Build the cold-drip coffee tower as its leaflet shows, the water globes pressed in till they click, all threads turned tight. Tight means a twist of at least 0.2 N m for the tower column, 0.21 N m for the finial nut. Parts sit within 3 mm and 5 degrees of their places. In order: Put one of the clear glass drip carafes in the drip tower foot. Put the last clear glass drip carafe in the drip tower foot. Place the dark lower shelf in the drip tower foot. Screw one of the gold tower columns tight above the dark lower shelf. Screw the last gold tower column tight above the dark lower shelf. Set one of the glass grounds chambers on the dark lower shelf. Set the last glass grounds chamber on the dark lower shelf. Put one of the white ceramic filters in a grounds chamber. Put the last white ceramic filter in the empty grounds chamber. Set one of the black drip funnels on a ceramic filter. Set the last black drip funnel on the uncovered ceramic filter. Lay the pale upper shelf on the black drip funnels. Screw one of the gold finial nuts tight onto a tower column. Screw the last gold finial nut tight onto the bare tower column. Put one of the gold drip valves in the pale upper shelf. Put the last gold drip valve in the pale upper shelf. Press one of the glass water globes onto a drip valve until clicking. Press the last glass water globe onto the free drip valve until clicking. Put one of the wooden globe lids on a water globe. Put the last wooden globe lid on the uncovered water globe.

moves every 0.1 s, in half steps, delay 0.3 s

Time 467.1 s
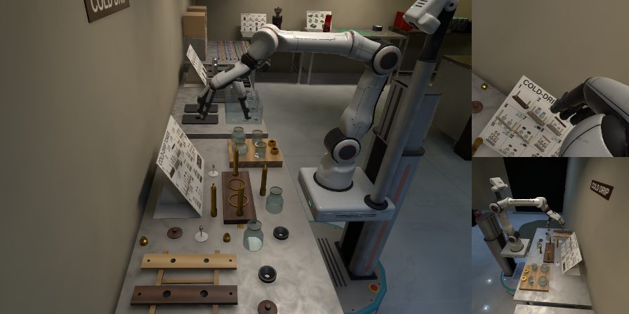C532 R493609502500600500400500493136t521485675i530648677m506649678r482650673l460647646e628557518

hold
R501496502
R501486502e500488500
R500474500e500472500
R500460500e500460500
R502452501e500458500
R502446501e500458500
R501452502e500458500
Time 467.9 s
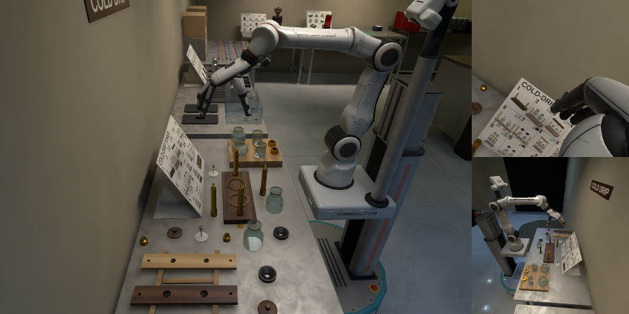C532 R493605502500600500400500493136t521485675i530648677m506649678r482650673l460647646e628554518

R500458500e498458501
R500460500e500458500
R501458502e500458500
R501458502e500458500
R501458502e500458500
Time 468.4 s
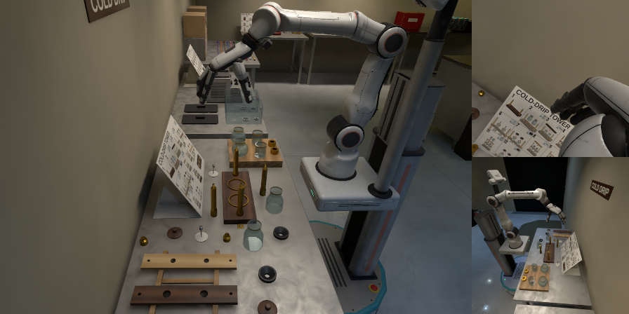C532 R493592502500600500400500493136t521485675i530648677m506649678r482650673l460647646e628542518

R502456499e500458500
R502456501e500458500
R501458502e500458500
R501458502e500458500
R500460500e500458500
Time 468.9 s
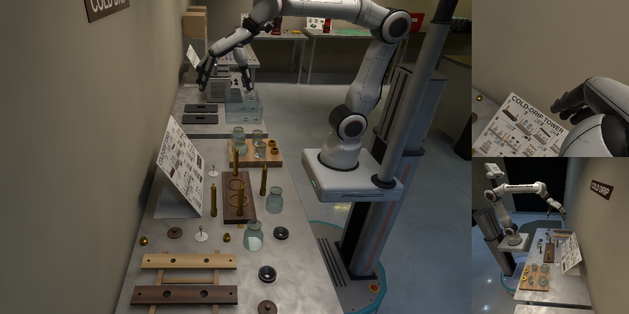C532 R493581502501600500400501493136t521485675i530648677m506649678r482650673l460647646e627531518

R500462500e500458500
R501470502e502458499
R502482501e502474499
hold
hold
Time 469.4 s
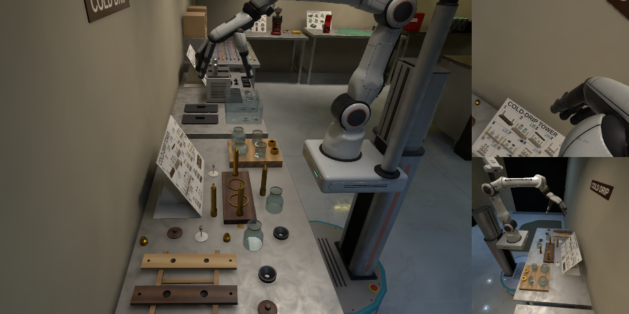C532 R493570502500600500400500493136t521485675i530648677m506649678r482650673l460647646e627520518

hold
hold
hold
B500502500
B499509500
B497520500
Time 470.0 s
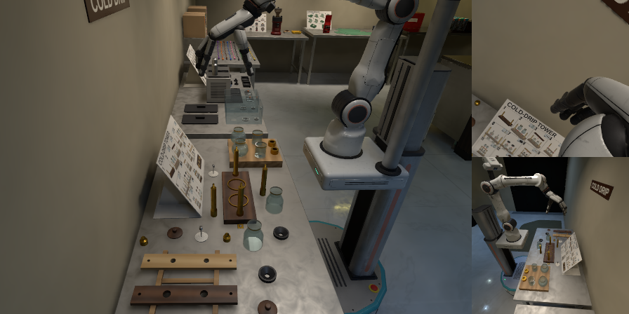C532 R493569502500600500400500493136t521485675i530648677m506649678r482650673l460647646e628516518

B495531500
B494541500
B493550500
B492557499
B492562499
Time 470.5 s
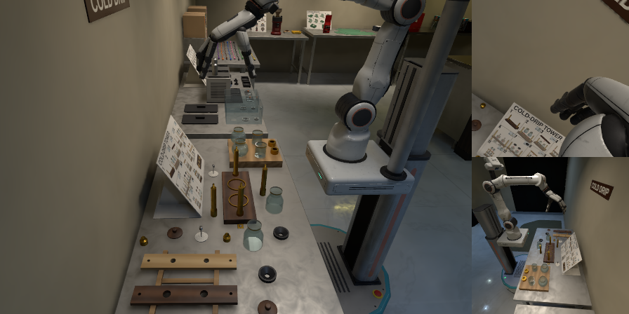C532 R495569492501600499400501493136t521485675i530648677m506649678r482650673l460647646e629516510

B491565500
B491566500
B491565500
B491562500
B492557499
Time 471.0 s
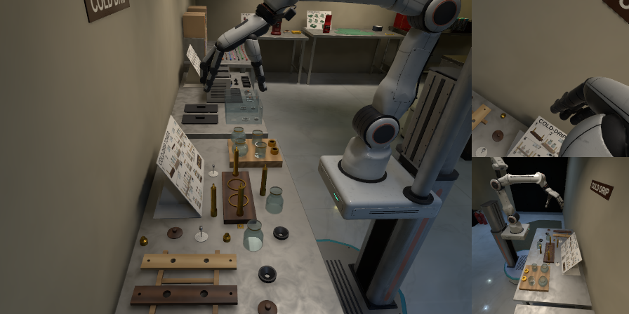C532 R502569460501600500400501493136t521485675i530648677m506649678r482650673l460647646e636516479

B493551499
B494542500
B495532500
B497522500
B499511500
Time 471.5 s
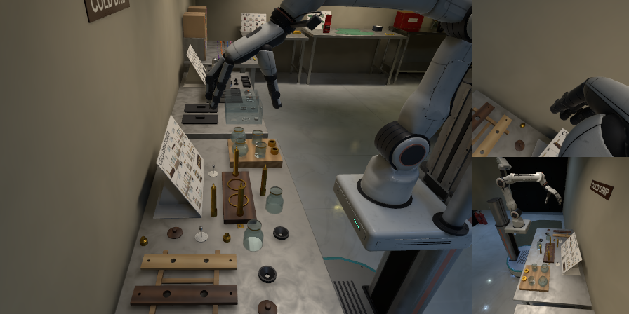C532 R508569429500600500400500493136t521484675i530648677m506649678r482650673l460647646e642516448

hold
R499500504
hold
hold
hold
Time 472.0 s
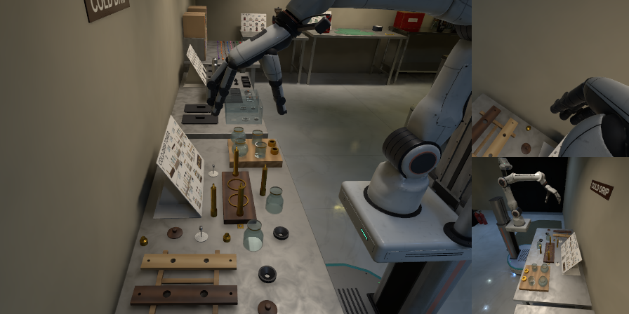C532 R510569422500600500400500493136t521484675i530648677m506649678r482650673l460647646e644516437

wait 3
Ri501500500m501500500r500482502l500495503
Ri503500500m502500500r500445491l503462510
Rm503500500r502413454l509421491
Ri503501500r504428429l510415450
Rr503465437l506449434
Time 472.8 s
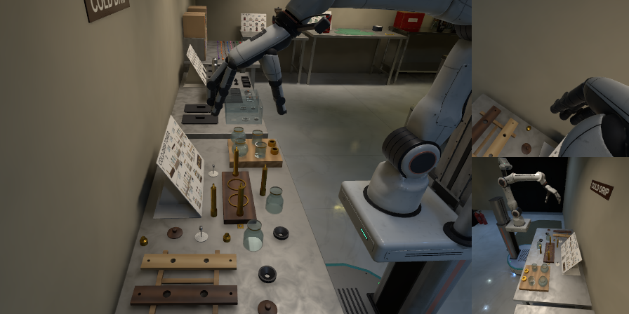C532 R510569422500600500400500493136t521485675i530648677m506649678r482646673l460646646e644516438

Rr501494465l501487449
Rr500501488l500501483
Rt500501500i500499500m500499500r500501494l501502493
R504508505t500506502i500493501m500493500l501501497
R507520510t500512501i500489500m500488500
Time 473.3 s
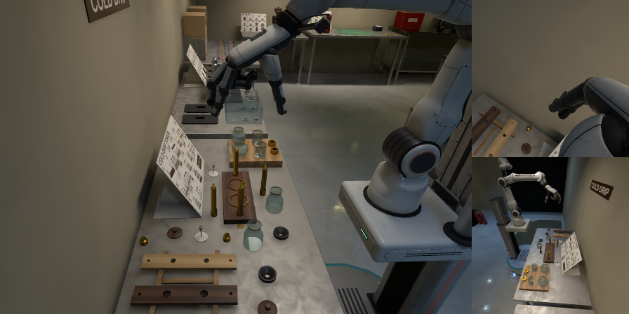C532 R510569422500600500400500494136t521484675i534648677m509649678r486556599l469554592e644516438

R511544516500496500500t500515501i500493499m500488500
R514570519500490500500t500512500m500488500
R514590521500484500500t500510500i500494499m500488500
R515596523500482500500t500512500i500489500m500488500
R515598523500480500500t500512500i500488500m500488500
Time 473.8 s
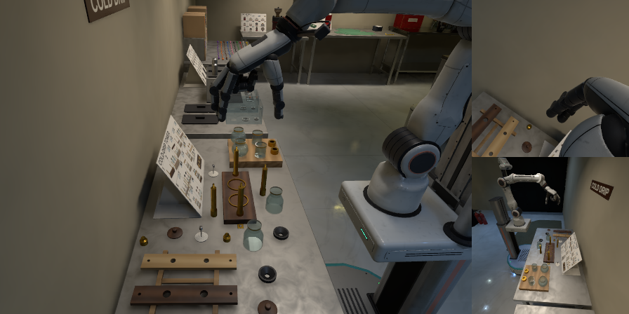C532 R511574424501600500400501492119t522496677i533635679m509638678r486557593l470555585e646517437

R515600523501478502500t500511500i500488500m500488500
R512600522501478502500t500510500i500488500m500488500
R514600521500478500500t500508500i500490500m500495500
R514600521498478501500t500502500i500495500m500496500
R512600522498478501500t500502500i500497500
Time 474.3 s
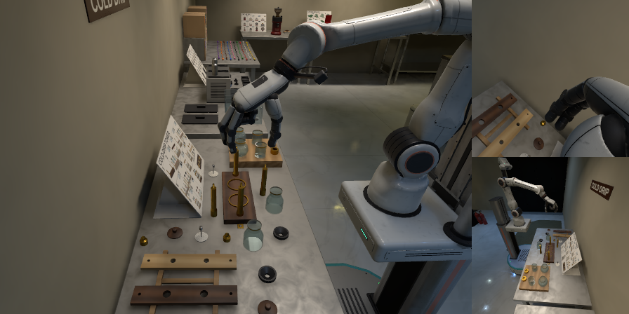C532 R514600429501600500403501474086t521513677i533622678m509620678r486557593l470555585e646517435

R512600520500478500500t500502500i500498500m500497500l500500499
R512600520501476502500t500499500i500499500m500499500l500500499
R511602518501476502500t500501500l501500500
R511602518501478502500
R511600516500478500500
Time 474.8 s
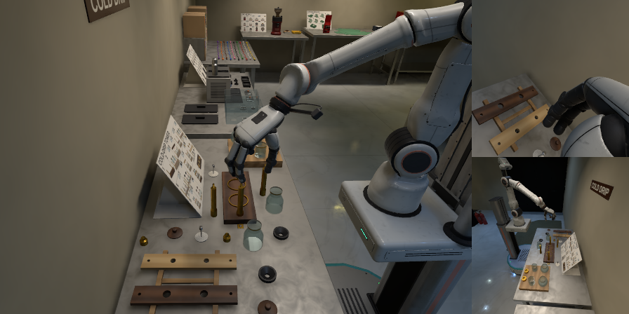C532 R518627435501600500411501454070t522521677i533612678m509612678r486557593l470555585e634515435

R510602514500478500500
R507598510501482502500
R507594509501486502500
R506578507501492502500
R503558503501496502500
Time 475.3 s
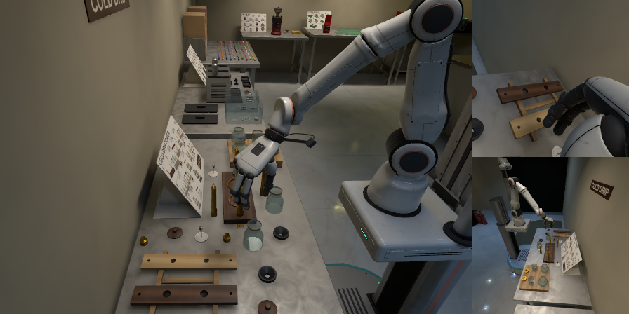C532 R520655439501600500423501436069t522521677i533612678m509611678r486557594l470555585e611517442

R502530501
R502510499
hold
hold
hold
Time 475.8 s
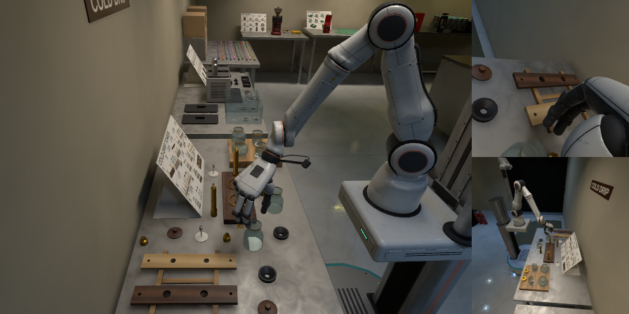C532 R521674440500600500428500431069t522521677i533612678m509611678r486557594l470555585e594523449

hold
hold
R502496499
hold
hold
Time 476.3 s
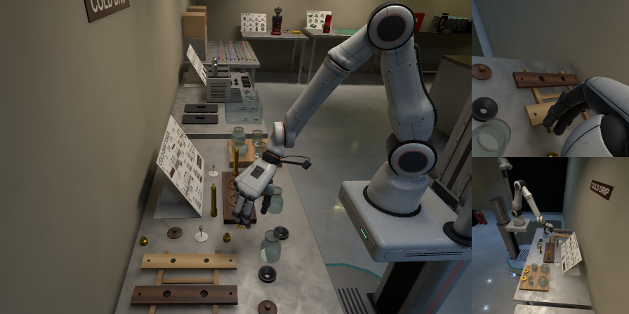C532 R521674440500600500428500431069t522521677i533612678m509611678r486557594l470555585e594523449

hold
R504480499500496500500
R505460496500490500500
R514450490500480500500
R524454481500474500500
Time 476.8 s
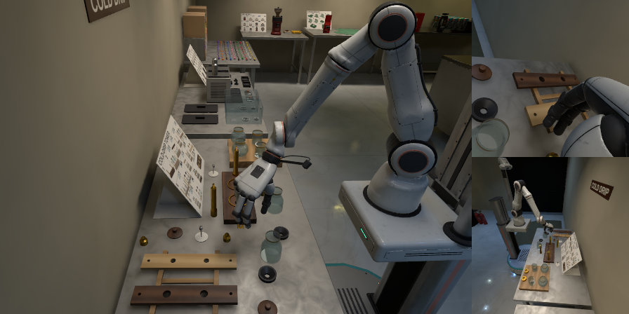C532 R521673440500600500428500431069t522521677i533612678m509611678r486557594l470555585e594522448

R534466472499472498500
R540484466499470498500
R544504463499468498500
R544520465499468498500
R536538471499468498500
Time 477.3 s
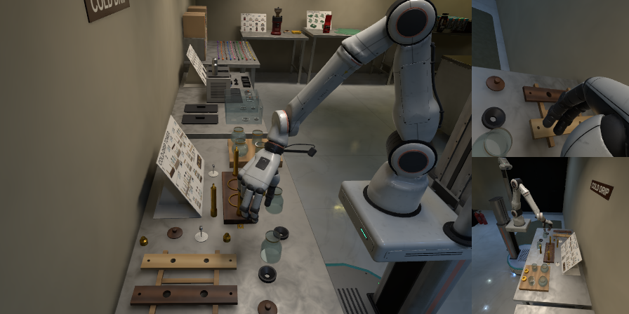C532 R526663436499600500442500419069t522521677i533612678m509611678r486557594l470555585e604519445

R525552479499472498500
R513554488498480499500
R507542496498488499500
R504524501
hold
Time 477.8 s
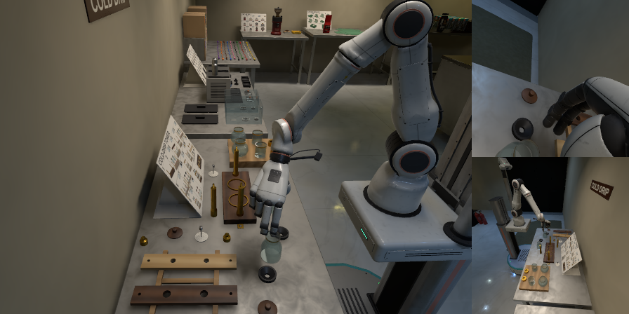C532 R536670428500600501467501406069t522521677i533612678m509611678r486557594l470555585e598520445

hold
hold
R500518500
R500536500
R500540500
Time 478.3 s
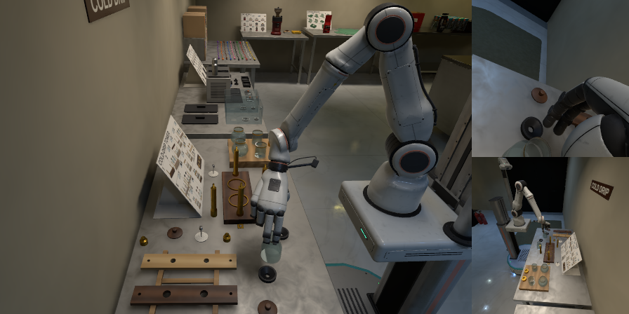C532 R537676427500600500472500404069t522521677i533612678m509611678r486557594l470555585e592523447

R500528500
R500516500
R500508500
hold
R502500499
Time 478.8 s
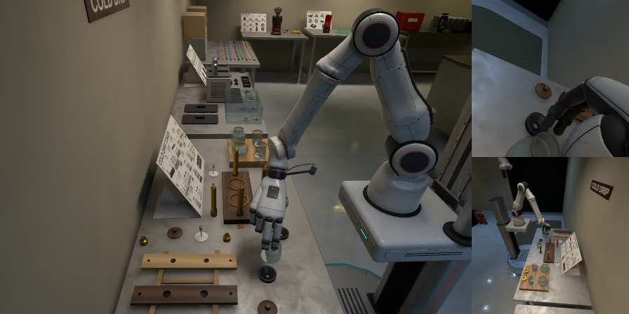C532 R536683427501600500472500404069t522521677i533612678m509611678r486557594l470555585e585527449

hold
hold
Rt500503500i500497500m500497500
Rt500505500i500495500m500495500
hold
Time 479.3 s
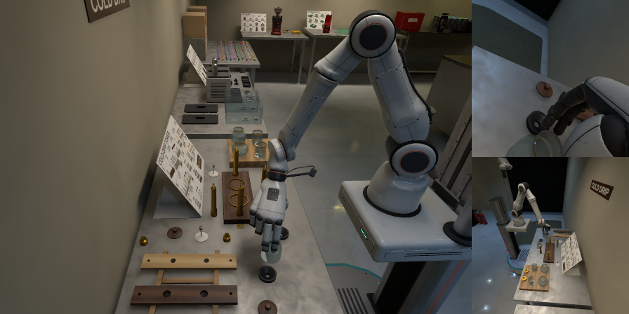C532 R536684427500600500472500404069t522521677i533612678m509611678r486557594l470555585e584528449

Rt500504500i500495500m500495500
Rt500504500i500495500m500495500
Rt500504500i500495500m500495500
Rt500504500i500495500m500495500
Rt500505500i500495500m500495500
Rt499505500i500495500m500495500
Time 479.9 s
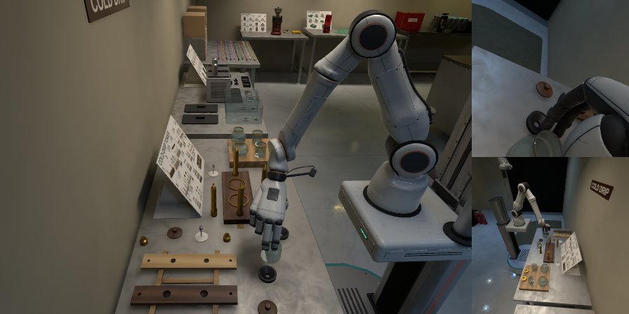C532 R536684427500600500472500404056t522527677i533605678m508604678r486557594l470555585e584528449

Rt499505500i500495500m500495500
Rt500505500i500495500m501495500
Rt500500499i500499500m501495500
Rt501508498i500497499m500498499r500500499l500500499
Rt501516496i499494498m499495497r500500496l500500497
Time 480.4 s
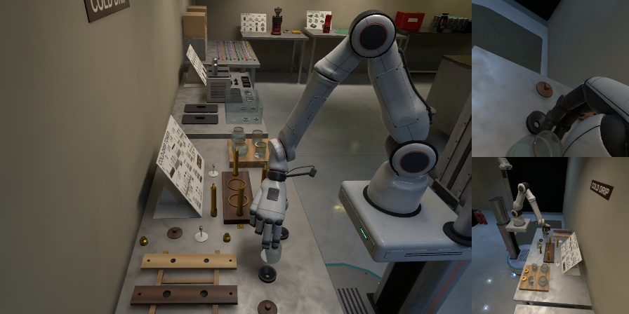C532 R536684427500600500472500404043t521533677i533598678m508597678r486557594l470555585e584528449

R501496502t501519496i499492498m499495497l501500496
R501482502t501515497i499493498r500500496l501501496
R502466501t501516497i499492498m500493498r500500496l501501496
R504446507500504500500t501518497i499491498m500492498r500500496
R506432513500506500500t501519496i499490498m500492497r500501496l500501497
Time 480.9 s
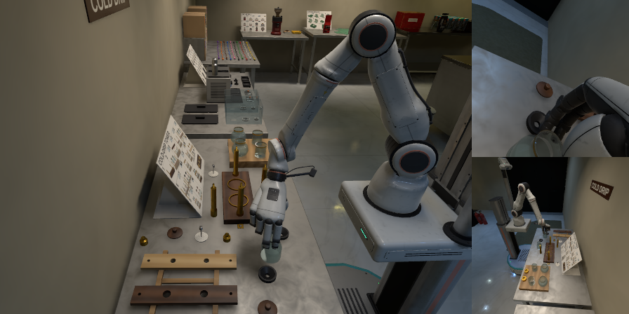C532 R536684427500600500472500404039t521535676i534596678m508595677r486557590l470555582e584527449

R510432522500508500500r500501496l500501497
R513438532502512499500r500501496l500501497
R516446543499516498500
R521454554499518498500r499501497l500501497
R524466566501520498500
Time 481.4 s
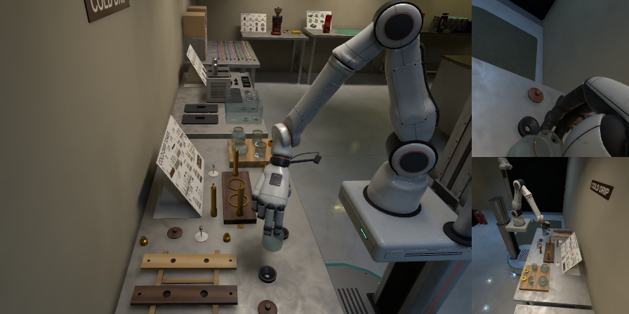C532 R537670430499600500468500405039t521536677i534596678m509595678r486558585l470557577e598521446

R526474572501520498500
R526482578501522498500t502518496r500502499l500501499
R523486585501524498500
R517490584501522498500
R505490579501520498500r500502499
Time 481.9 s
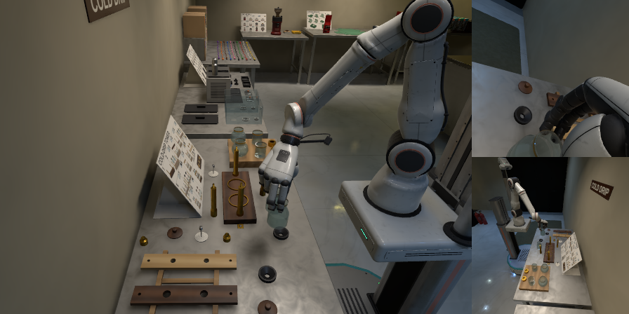C532 R543659445499600499453499412039t521536677i534596678m509595677r486558581l469559573e613517445

R494492574503520497500
R484492569503520497500
R470490562501520498500
R455490556502520499500
R442490551502520499500
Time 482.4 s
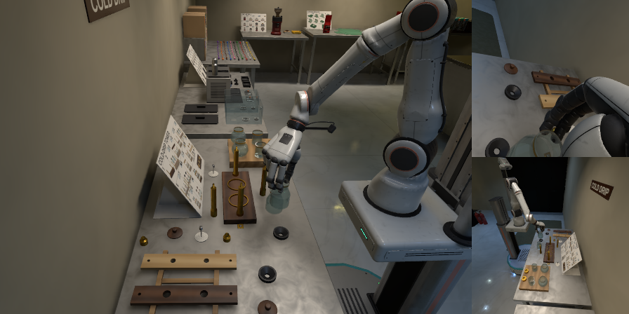C532 R545656466499600499436499424039t522535677i534596678m509595677r486561579l469559572e615517448

R432490548502522501500
R423492544502524501500
R419498539502524501500
R426508533502522501500
R435516528503520503500
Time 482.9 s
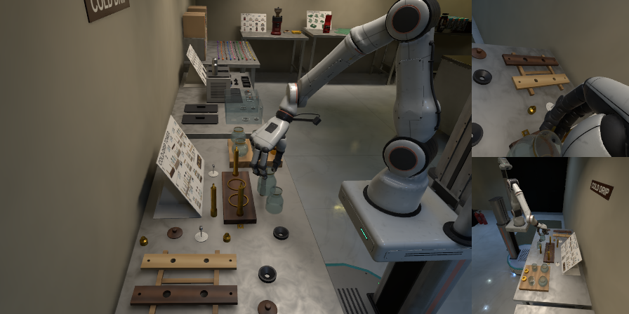C532 R532654481501600499422500437039t522535677i534596678m509595677r486561579l469559572e609519455

R448528523503516503500
R457540518501514504500
R468554513501512504500
R480560510503508503500
R489556505503504503500
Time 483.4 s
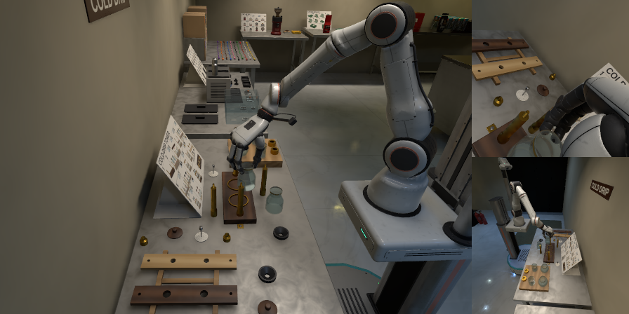C532 R514657490502600500412501453039t522535677i534596678m509595677r486561579l469559572e599524461

R496548501
R499528498
R501510498501502502500
R502498499
hold
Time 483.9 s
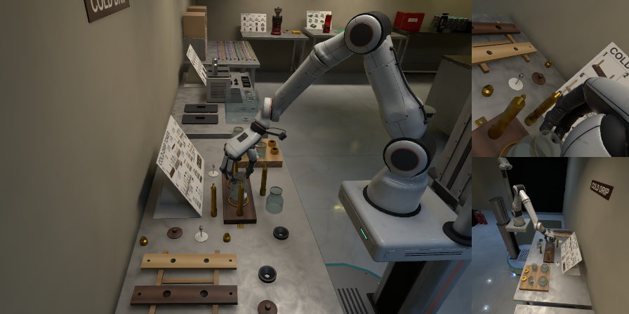C532 R508672492501600500409501459039t522535677i534596678m509595677r486561579l469559572e589530468

R502498499
R501506498
R499512498498500499500
R499514498
R502510499
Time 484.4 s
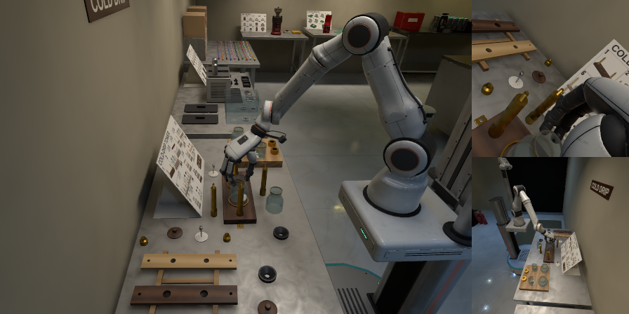C532 R508673492500600500408500460039t522535677i534596678m509595677r486561579l469559572e589531468

R504510499
R502508499
hold
hold
hold
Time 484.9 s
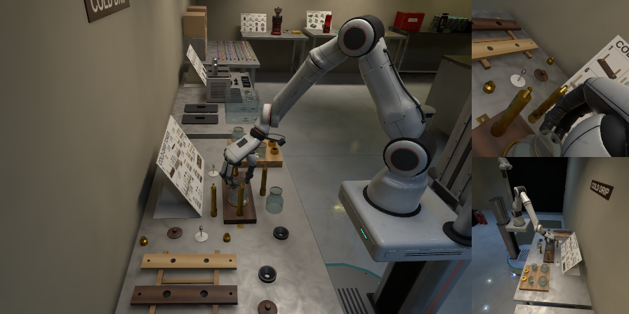C532 R508677492501600499408500460039t522535677i534596678m509595677r486561579l469559572e587533470

hold
R502500499t501514497i499492498m500494498
Rt500505499i500497499m500498499
Rt500499500i500501500m500501500
Rt500499500i500501500m500501500
Rt500498500i500502500m500502500
Rt500498500i500502500m500502500
Rt500495500i500506500m500506500r500499502l500499502
Rt500495500i499506500m500507500r500500505l500500504
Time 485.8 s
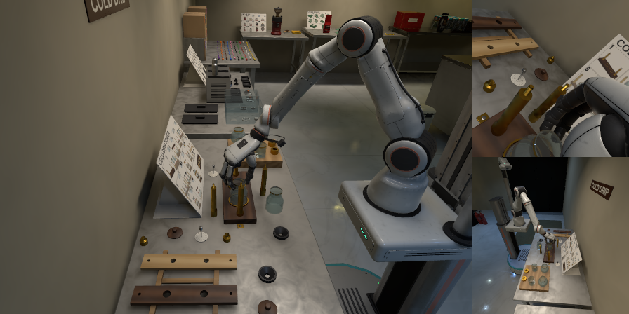C532 R508678492501600499408500460043t522533677i534598678m509597678r486561579l469559572e586533471

Rr500498505l500499505
Rr500497509l501497508
R502496499t500498500i500502500m500502500
R502484499t500495500i500505500m500505500r499501505l501499504
R502470499r500500503l501500502
R508458498500498500500t500497500i500503500r500500503l501500502
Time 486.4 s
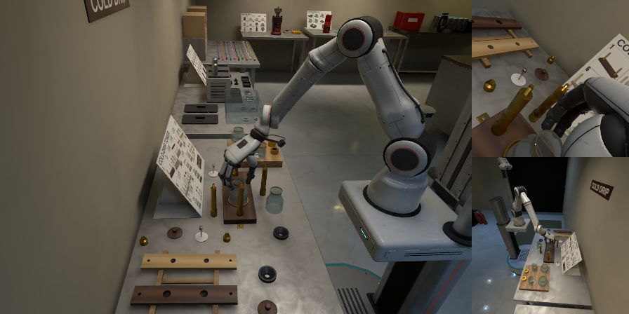C532 R508678492501600499408500460055t521528677i533605678m509605678r486559586l468558578e586533471

R520454497r500499502
R544458494500496500500r500499502l501499502
R569466493500492500500
R593476491500488500500l500500501
R603486490500486500500
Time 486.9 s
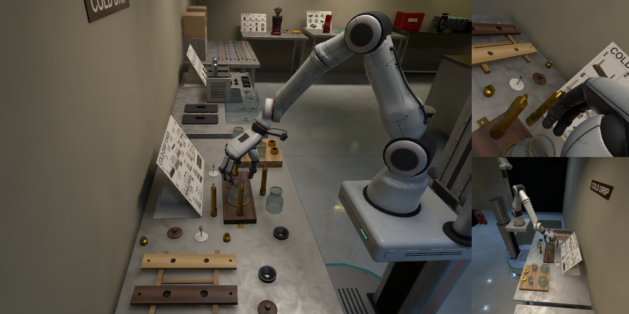C532 R510670492501600499409500459064t521524677i534609678m509609678r486558593l470556584e591529467

R601500489499486498500
R590512489499488496500
R571526493501490496500
R553538496501492496500
R532548495499494496500
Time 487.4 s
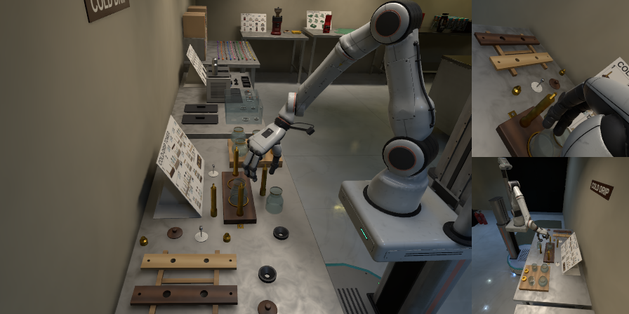C532 R533664490498600500413499450065t521523677i534609678m509610678r486557594l470556585e605522462

R516546498499496498500
R506528498
R504508499
hold
hold
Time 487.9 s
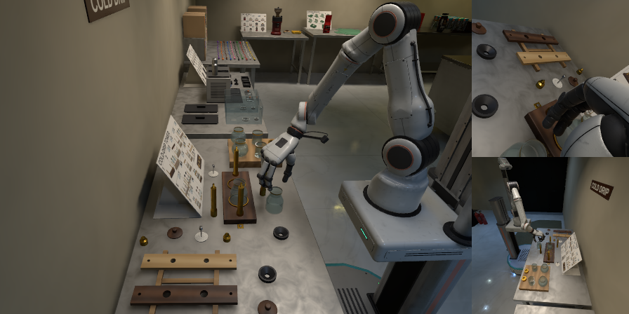C532 R545674489500600500417500445065t521523677i534609678m509610678r486557594l470556585e605524467

R499520498
R498538499
R499540498
R500528500
R501516498
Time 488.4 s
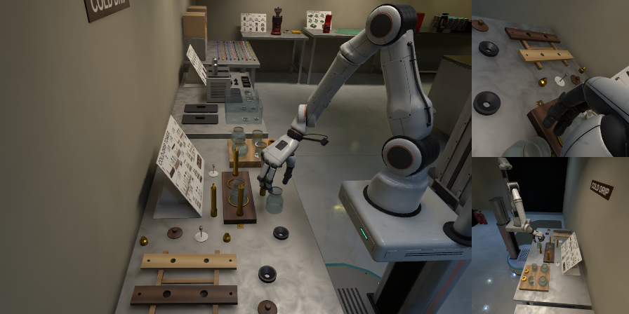C532 R546677488500600500417500445065t521523677i534609678m509610678r486557594l470556585e603525469

R502508499
hold
hold
R499500498
hold
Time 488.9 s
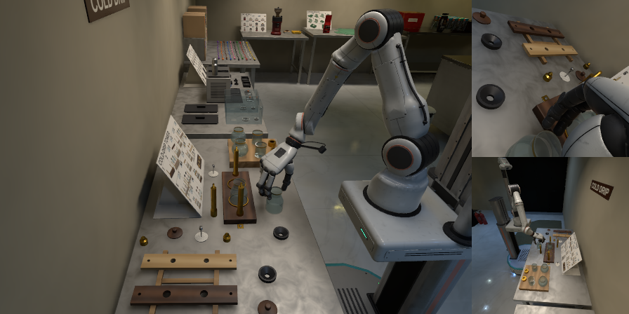C532 R546684488500600500417500444065t521523677i534609678m509610678r486557594l470556585e599528474

Rt500503500i500497500m500498500
Rt500505500i500495500m500496500
Rt500505500i500495500m500496500
Rt500505500i500495500m500496500
Rt500504500i500495500m500496500
Rt500504500i500495500m500496500
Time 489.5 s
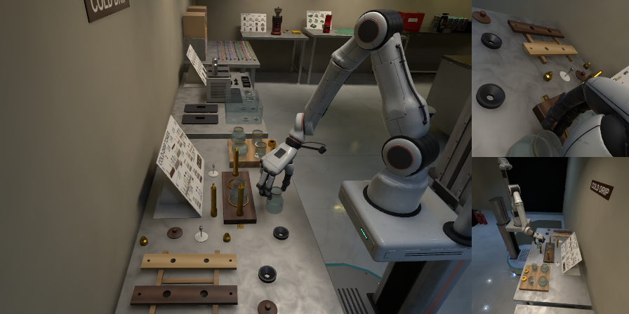C532 R545684488500600500417500444058t521527677i533606678m509607678r486557594l470556585e599529474

Rt500504500i500495500m500496500
Rt500504500i500495500m500496500
Rt500504500i500495500m500496500
Rt499500500i500499500m500496501
Rt500499500m500496501
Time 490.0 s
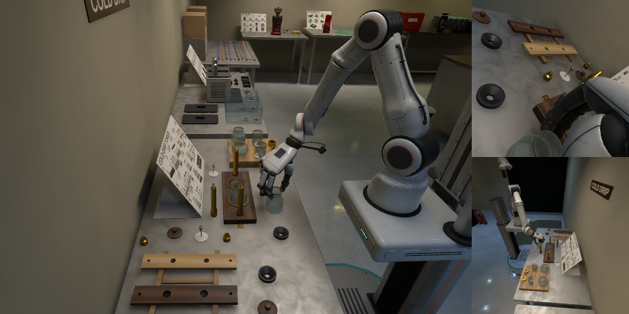C532 R545684488500600500417500444046t522532677i533598678m509601678r486557594l470556585e599529474

Rm500495500
Rm500494500
Rt500503499i500499499m500499499
Rt500510498i500496499m500497498r500500498l501500498
Rt501518496i499493498m500495497r500500496l501500496
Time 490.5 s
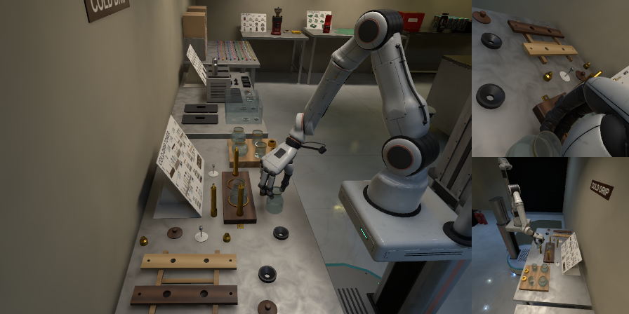C532 R545684488500600500417500444043t521532677i534597678m509595678r486557594l470556585e599529474

R502496499t501521496i499490498m500491497r500500496
R502480499r500500496l501501496
R500462500t501518496r500500496l501501496
R498434501500498500500t501515497i499492498m500492497r500500496
R498412501500494500500t501513497r500501496l500501497
R495398504500492500500t501515496r500501496l500501497
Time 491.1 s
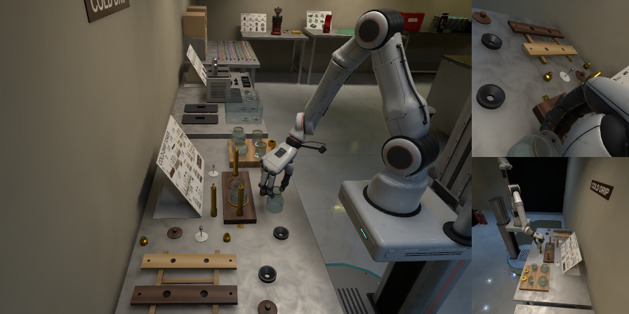C532 R546683488500600500417500444039t521535676i534596678m509595678r486557590l470556581e600528473

R491394507499490498500t501517496i498491498m500491497r500501496l500501497
R487400512498488499500t502519496r499501496l500501497
R483412515498488499500l500501497
R478428519497490497500r499502498
R474440520499492496500
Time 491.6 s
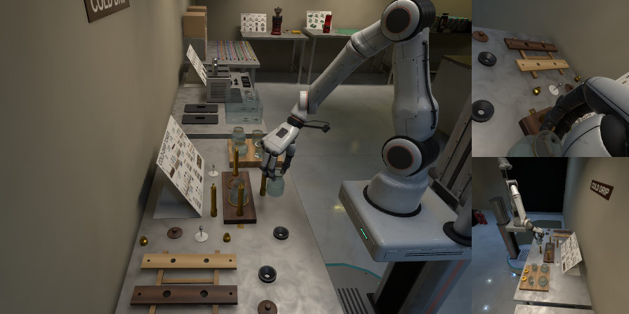C532 R544660489499600501420500440039t521535676i534596678m509594678r486558583l470558575e611519459

R467454524499492498500
R464470529498492501500t501518496i499490498r500502499l500501499
R459488532498492501500
R454504536500494500500
R451522539500492500500
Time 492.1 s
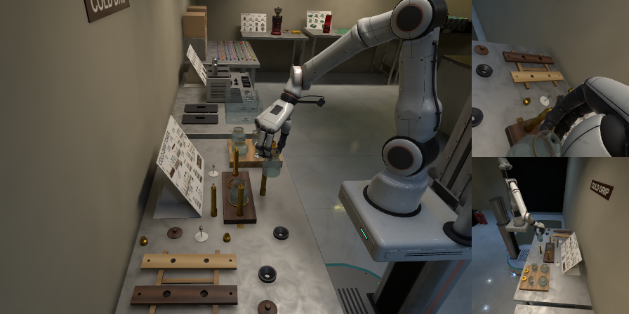C532 R538642494500600501426500433039t522535676i534596678m509594678r486559580l469559573e613518455

R444536545500490500500
R439550548501490502500
R435560549502488501500
R437568549502488501500
R444570545503490503500
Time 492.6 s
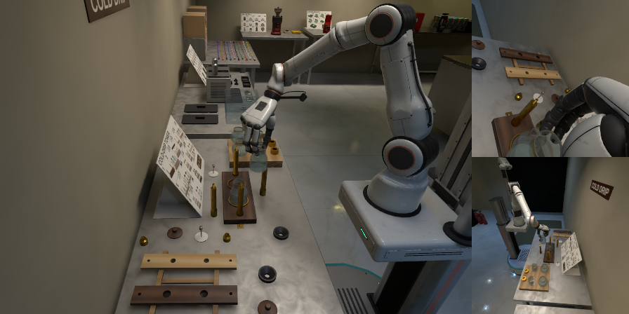C532 R525645505501600499432500427039t522535676i534596678m509594678r486561579l469560572e601525468

R456572537503492503500
R468568526503494503500
R481560514501496504500
R491548507
R499526502503500503500
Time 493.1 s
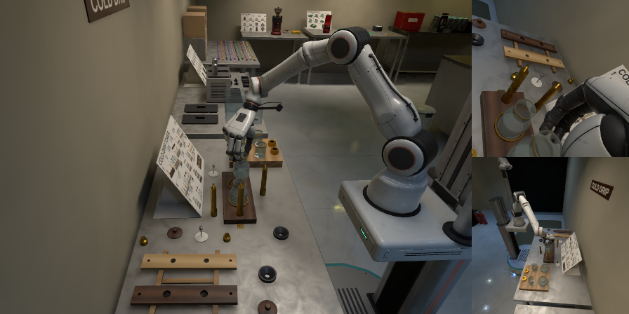C532 R509663517502600499440500420039t522535676i534596678m509594678r486561579l469560572e584543484

hold
hold
hold
hold
R501502498498500501500
